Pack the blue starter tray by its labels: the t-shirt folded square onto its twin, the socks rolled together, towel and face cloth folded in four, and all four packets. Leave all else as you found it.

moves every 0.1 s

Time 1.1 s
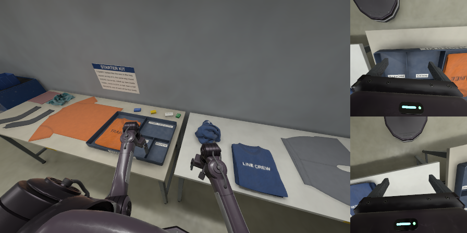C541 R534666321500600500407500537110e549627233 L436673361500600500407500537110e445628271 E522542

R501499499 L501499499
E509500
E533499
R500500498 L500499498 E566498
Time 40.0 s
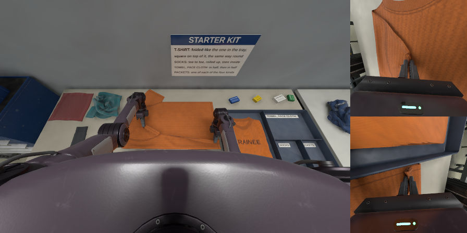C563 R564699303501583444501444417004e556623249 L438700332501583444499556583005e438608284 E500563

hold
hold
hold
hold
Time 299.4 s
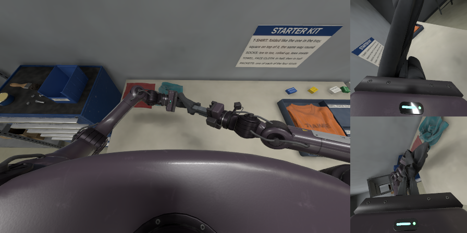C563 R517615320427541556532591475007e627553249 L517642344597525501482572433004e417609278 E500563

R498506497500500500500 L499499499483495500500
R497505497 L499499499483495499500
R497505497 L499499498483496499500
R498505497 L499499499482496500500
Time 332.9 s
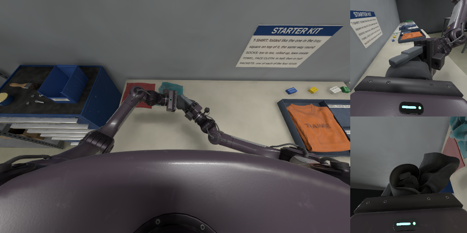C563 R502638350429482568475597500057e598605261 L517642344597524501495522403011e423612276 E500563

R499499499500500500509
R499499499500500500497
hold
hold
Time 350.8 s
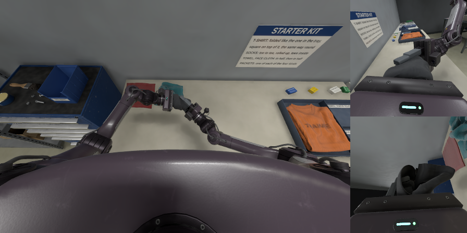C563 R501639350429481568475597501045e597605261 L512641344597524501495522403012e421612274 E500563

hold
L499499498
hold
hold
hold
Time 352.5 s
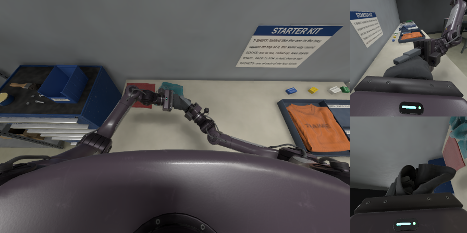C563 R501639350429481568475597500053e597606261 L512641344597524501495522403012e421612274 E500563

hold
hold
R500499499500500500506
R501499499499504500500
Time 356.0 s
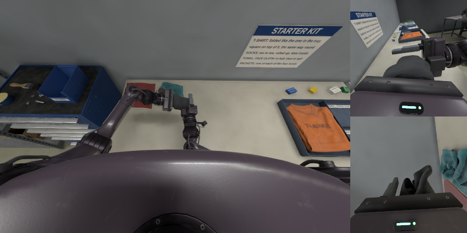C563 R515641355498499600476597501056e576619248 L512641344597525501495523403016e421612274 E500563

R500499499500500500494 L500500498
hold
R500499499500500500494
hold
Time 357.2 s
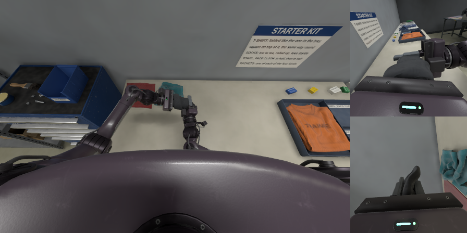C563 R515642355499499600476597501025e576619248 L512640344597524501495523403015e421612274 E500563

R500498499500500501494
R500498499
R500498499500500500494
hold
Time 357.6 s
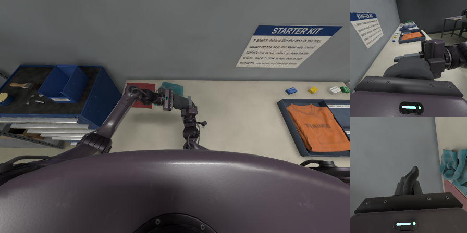C563 R515642355499498600476597501018e576619248 L512640344597524501496523403015e421612274 E500563

R500497499499500500494
hold
hold
R499497499500500501494
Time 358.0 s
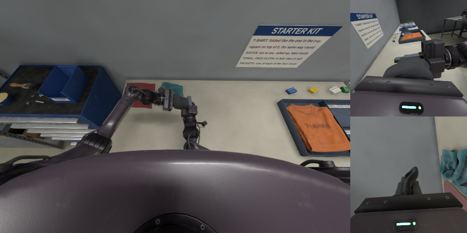C563 R515642355499499600476597501014e576619248 L512640344597523501496523403015e421612274 E500563

hold
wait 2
R500498499499500500495 L499504498
L498504498
R500497499499500501504 L496503498
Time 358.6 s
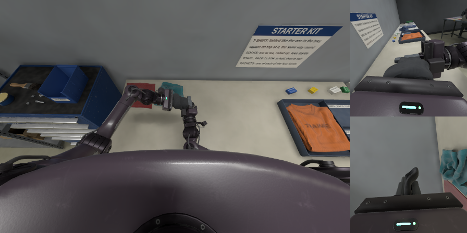C563 R515642355498498600476597501013e576619248 L512640344597523501496523403015e421612274 E500563

L494503498
R501498499500500500504 L494503498
R501499499500500500504 L494502498
R501499499499500500504 L493501498
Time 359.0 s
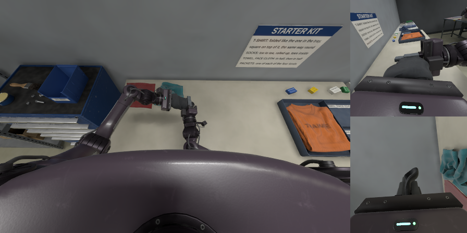C563 R515641355498498600476597501010e576619248 L510640344597524501495523403016e420612274 E500563

L493500498
R502500499500500500504 L493500499
L494500499
R502500499500500500504
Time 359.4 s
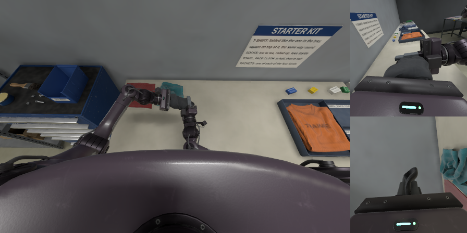C563 R515641355498498600476597501008e576619248 L508639344597524501495523403016e419612273 E500563

hold
R503500499
hold
hold
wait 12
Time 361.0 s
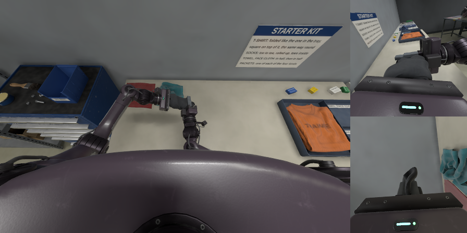C563 R515641355498498600476597501008e576619248 L508639344597524501495523403016e419612273 E500563

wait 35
L498501499502500500500
L498501499505501500500
L499500499508502501500
L499500499511502501497
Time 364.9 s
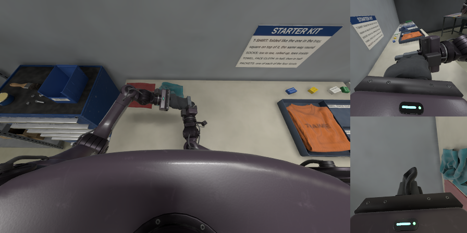C563 R515641355498498600476597501008e576619248 L508639344597524501494529405016e419612274 E500563

L498500499512502501500
L498500499512503501496
R501501499499501500504 L498500499512503501500
R501501499e501499504 L499500499512503500500
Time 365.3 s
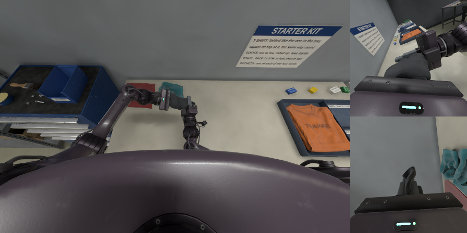C563 R515641355498499600476597501007e576619248 L508640344597525501489546412012e417611274 E500563

L499500499512503500500
L499500499512503500500
L500499498511503501500
L500499499511502501497
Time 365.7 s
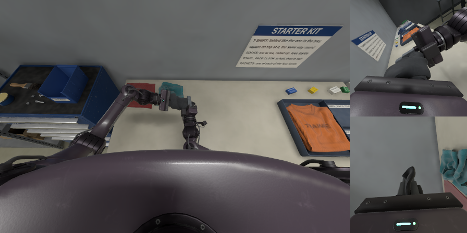C563 R515641355499499600476597501007e576619249 L508640344597524501486559420012e416610274 E500563

L500499499509502500500
L500499498507502500500
hold
hold
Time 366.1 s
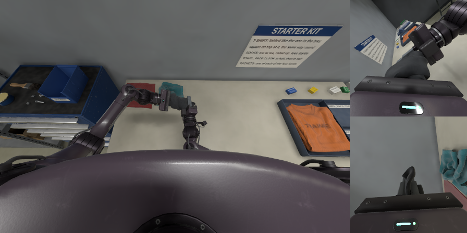C563 R515641355499499600476597501007e576619249 L508640344597525501483568429008e415610274 E500563

hold
hold
hold
L500499499500500500505
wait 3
L500499499500500500504
L500499499500500500497
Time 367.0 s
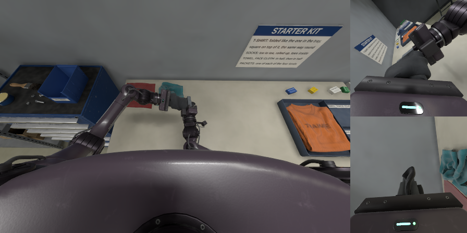C563 R515641355499499600476597501007e576619249 L508640344597525501483568429012e415610274 E500563

hold
hold
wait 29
L500500498501500500507
hold
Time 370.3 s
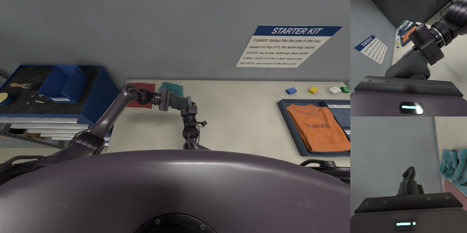C563 R515641355499499600476597501007e576619249 L508640344597525501483568429009e415610274 E500563

hold
hold
L500499499
hold
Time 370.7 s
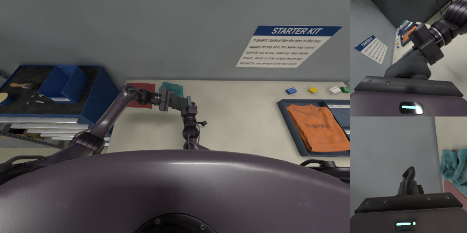C563 R515641355499499600476597501007e576619249 L508640344597525501483569429015e415610274 E500563

L500499499500500500507
hold
hold
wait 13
L500499498500500500490
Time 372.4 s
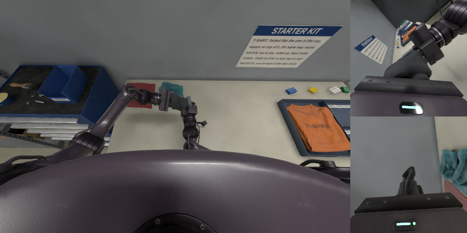C563 R515641355499499600476597501007e576619249 L508640344597525501483569429021e415610274 E500563

L500499498500500500490
L500499499500500500490
hold
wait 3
L499499499
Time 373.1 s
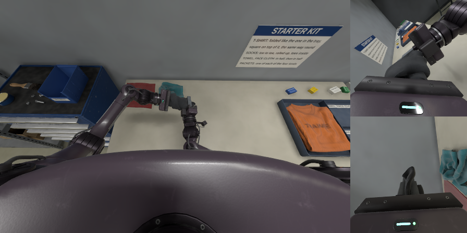C563 R515641355499499600476597501007e576619249 L508640344597525501483568429011e415610274 E500563

L498499498500500500503
L497498498
L497498499500500500496
L497499499
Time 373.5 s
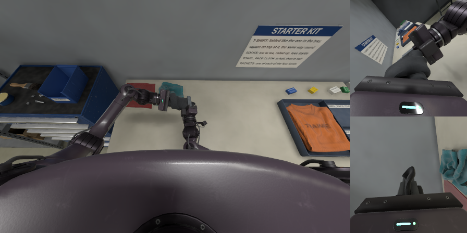C563 R515641355499499600476597501007e576619249 L507639344597525501483568429014e415610274 E500563

L497499499500500500496
L498499499500500500504
hold
L500499498500500500490
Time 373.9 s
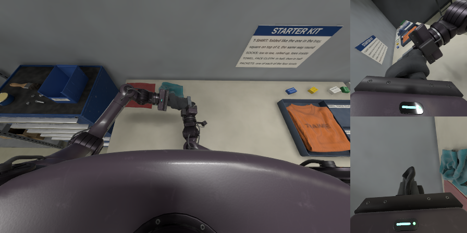C563 R515641355499499600476597501007e576619249 L506639344597524501484568429010e414610274 E500563

L500499498500500500495
L500500498500500500505
hold
hold
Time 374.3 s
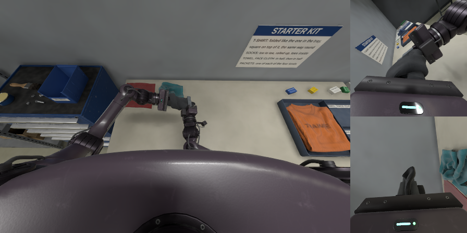C563 R515641355499499600476597501007e576619249 L506639344597524501484568429007e414610274 E500563

hold
R501499499500500500504
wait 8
L500499499
hold
hold
hold
L498498499
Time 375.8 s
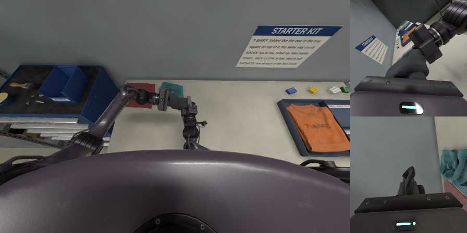C563 R515641355499499600476597500007e576619249 L506639344597524501484568429009e414610274 E500563

L497498499
L496498498
L495498498
L495498499
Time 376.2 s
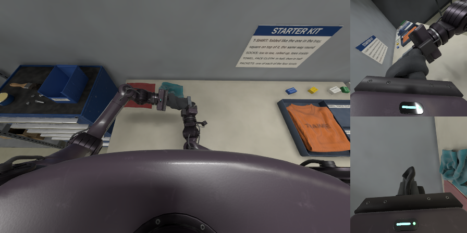C563 R515641355499499600476597500007e576619249 L504639344597524501484568429009e413610274 E500563

L496498499
L497499499
hold
hold
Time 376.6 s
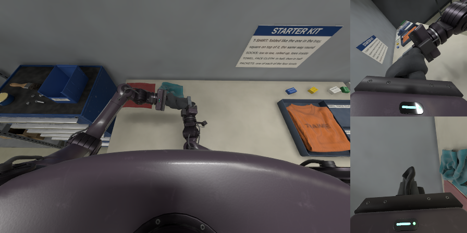C563 R515641355499499600476597500007e576619249 L503639344597524501484568429009e413609273 E500563

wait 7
L502499499
L503500499
L505501499
L507501498
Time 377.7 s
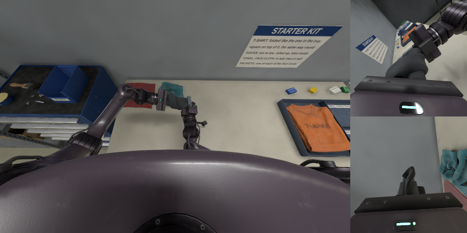C563 R515641355499499600476597500007e576619249 L504639344597524501484568429009e414609274 E500563

L508501498
L508501498
L509501499
L509501499
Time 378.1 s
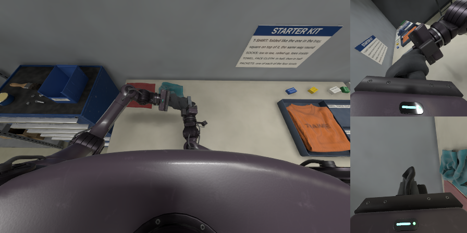C563 R515641355499499600476597500007e576619249 L508640344597524501484568429009e416610274 E500563

L508501499
L507501499
L507501499
L506500498
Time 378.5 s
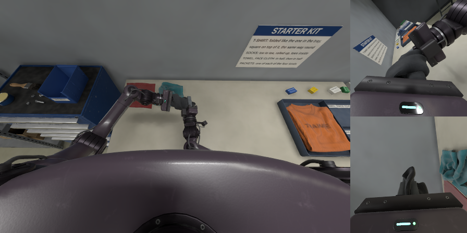C563 R516641355499499600476597500007e576619249 L510641344597524501484568429009e417610275 E500563

hold
hold
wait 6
R498499499500499501510
R498499499500499501503
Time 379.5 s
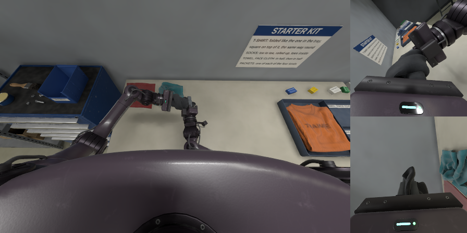C563 R516641355499499600476597500007e577619248 L511641344597524501484568429009e417610275 E500563

R498499498501500500520 L501499498
L500499498
R498499499500500500528
L500499499
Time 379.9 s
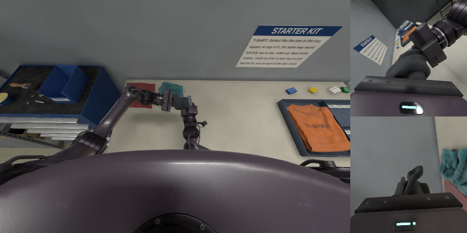C563 R515641355498499600476597501025e576619248 L511641344597524501484568429009e417610275 E500563

L499499499
R501499499
hold
hold
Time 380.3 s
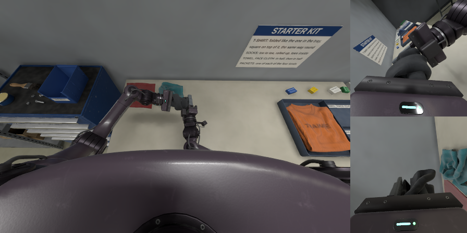C563 R515641355498499600476597501035e576619249 L511641344597524501484568429009e417610275 E500563

hold
hold
hold
hold
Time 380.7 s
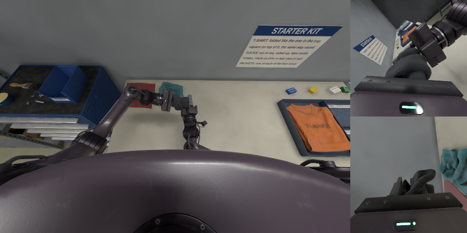C563 R515641355498499600476597501035e576619249 L511641344597524501484568429009e417610275 E500563

hold
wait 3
R500499498500500500513
R500500497500500500532
R500502495
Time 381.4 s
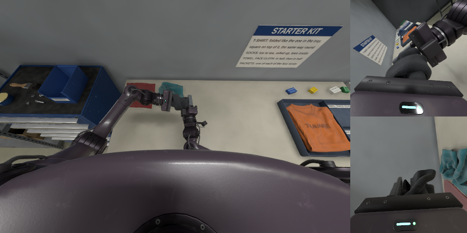C563 R515641355498499600476597500035e576619248 L511641344597524501484568429009e417610275 E500563

R501503491500500500537 L501499499498499500500
R503504480 L501499500494498500500
R505504469500500500529 L500499501491498500500
R508504464499499500500 L500499502490497501500
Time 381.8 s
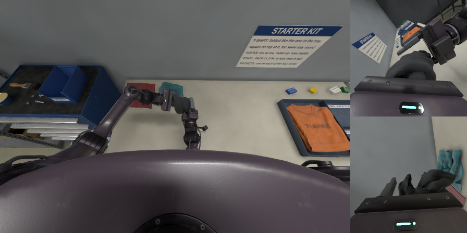C563 R516643346498499600476597500075e579619243 L511641345597524501485562423009e418611275 E500563

R509503462497498501500 L500499503489497501500
R512502461492497502500 L500499505487497501500
R513502463489495502504 L500499507486496501500
R512501471487494502500 L501500507487496502500
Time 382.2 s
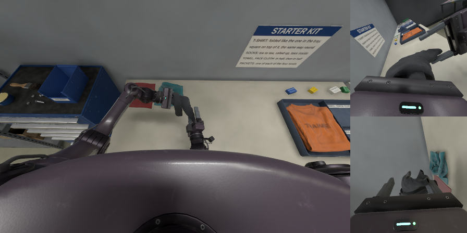C563 R521645330493510599474596488080e590613235 L511640348597526501489546412009e420610277 E500563

R511500481487494503500e534478499 L501500506488497502500
R508499491486494503500 L500499506492498501500
R506498497486493503500 L500500504496499501500
R505496500486493503500 L500501503498499501500
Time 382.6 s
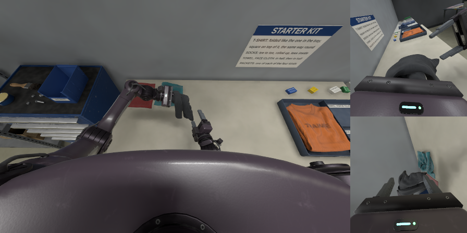C563 R525644325483531594472590465080e604603235 L511641350596528501491534406009e422609280 E500563

R504495499485493503500 L500501502498499501500
R504493499485493503500 L500501502498499501500
R503493499485493503504 L501501501498499501500
R502493499485493503500 L501502501498499501500
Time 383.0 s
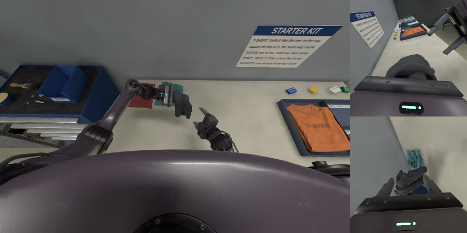C563 R527642326472550582473578443080e616589241 L511641352596530502492531405009e422608281 E500563

R502492499486493503500 L500502501498500501500
R502492499486492503500 L500501501498500501500
R501494498485492503500 L500501501498499501500
R502495498484493502500 L500501501498499501500
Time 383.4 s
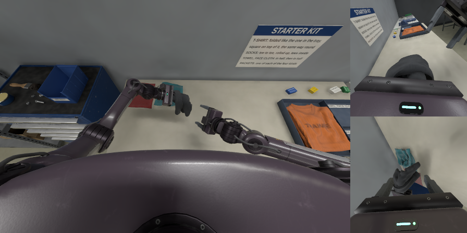C563 R528639326461564566478563425084e623573246 L511643353595531501492528404009e423608282 E500563

R501495498484493502500 L500501500
R501495499484493503500 L500501500499499501500
R501496500484493503500 L500502500498499501500
R501496500484493503500
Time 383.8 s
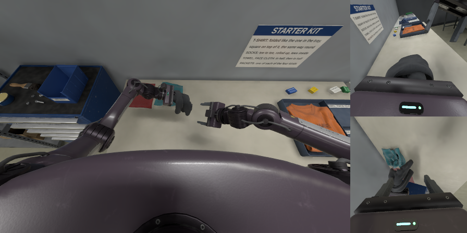C563 R529637326453576545484543411084e623571252 L512644353595533502493525403009e424607283 E500563

R500496501485493503500 L499501499499500500500
R500496502485493502500 L499502499499500501500
R500495502484492502500 L499501499499499501500
R500495502484492503500 L499501500
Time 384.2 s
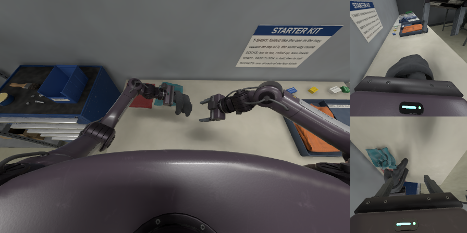C563 R530635327446582521493520402084e619575260 L512644353594534502493523403009e424607283 E500563

R499495503486493503500 L499501499499500500500
R499496502488495502500e488505525 L500500498499500501500
R499497501491496501500e491500520 L500500498
hold
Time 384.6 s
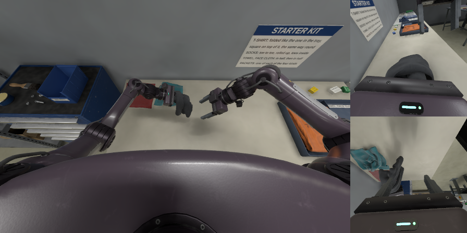C563 R530634329442582503500503400084e615577269 L512645353594534501493522403009e425607283 E500563

hold
hold
hold
hold
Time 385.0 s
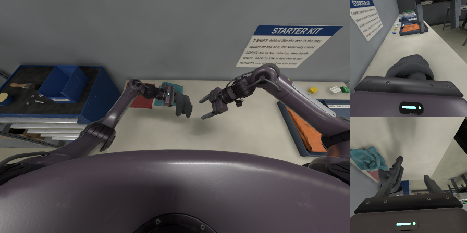C563 R530634329442582500501501400084e615578270 L512646353594535502493522403009e425607283 E500563

hold
L498499499
R498500499 L498498499
R498500499 L498498499
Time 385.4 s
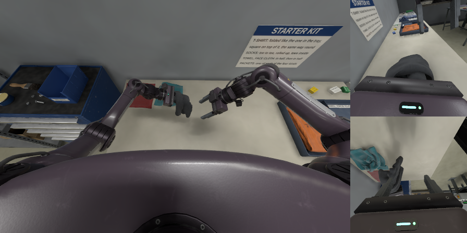C563 R530634329442582500501501400084e615578270 L512646353594535501493522403009e424607283 E500563

hold
hold
hold
L499500499
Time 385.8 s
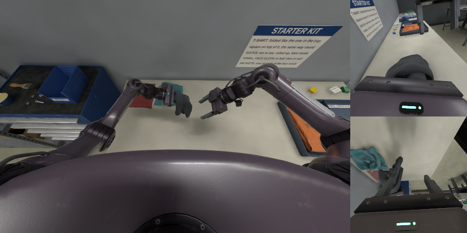C563 R530634329442582500501501400084e615578270 L512645354594535502493522403009e424607283 E500563

R499503499e498505503 L499504499e503503504
R499511499e498513503 L499510498e503510503
R499518499e498519503 L499517498e502516503
R499523499e498522502 L499523499e502518504
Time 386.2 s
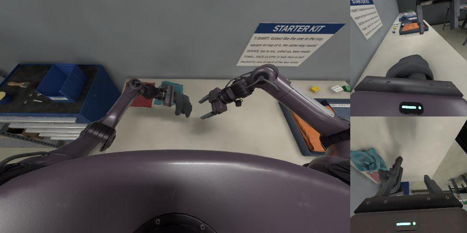C563 R529635329442582500501501400084e614578270 L512646354594535501493522403009e425607283 E500563

R499523499e498523502 L499523499e502518504
R499522498e498522502 L499521499e502518504
R500519498e499521502 L500518498e502518503
R500519498e499521502 L500518498e502518503
